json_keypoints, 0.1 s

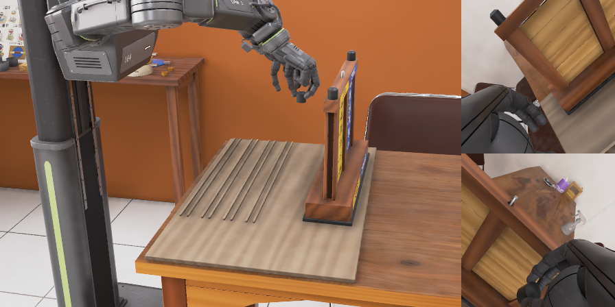R 556 -79 1046, 1 -1 -100, 100 1 1, 15, tips 13 25 104, 20 52 106, 5 52 105, -8 35 47, -18 35 43. L 451 240 960, 4 0 -100, -100 -1 -4, 32, tips 13 -17 105, 20 -61 105, 5 -61 105, -8 -34 55, -18 -32 50. Base. Camera 828 -1475 1479, -28 88 -38, 96 29 -3
{"right": {"points": [555.1, -77.9, 1166.3, 538.6, -79.0, 1046.2, 573.3, -78.7, 1046.4], "thumb": [12.7, 24.7, 104.3], "index": [20.1, 52.0, 105.5], "middle": [5.4, 52.2, 105.3], "ring": [-8.2, 35.4, 47.3], "little": [-18.3, 34.7, 43.2]}, "left": {"points": [446.1, 240.8, 1079.5, 425.3, 239.9, 958.5, 477.4, 240.5, 960.8], "thumb": [12.6, -16.6, 104.7], "index": [19.7, -61.2, 105.3], "middle": [5.2, -61.4, 105.1], "ring": [-8.4, -33.9, 55.4], "little": [-17.6, -32.3, 50.0]}, "base": [0.0, 0.0, 0.000]}

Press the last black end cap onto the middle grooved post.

{"right": {"points": [562.6, -15.1, 1205.6, 553.8, -15.2, 1085.5, 574.1, -15.0, 1085.8], "thumb": [14.5, 41.2, 98.7], "index": [19.0, 43.1, 102.7], "middle": [5.0, 44.0, 101.7], "ring": [-8.3, 35.6, 47.1], "little": [-17.8, 34.0, 43.8]}, "left": {"points": [432.3, 254.2, 1040.8, 406.8, 253.6, 920.7, 458.7, 254.2, 921.0], "thumb": [12.8, -16.1, 105.2], "index": [19.7, -60.6, 105.2], "ring": [-8.5, -34.0, 55.0], "little": [-18.0, -32.4, 49.4]}}
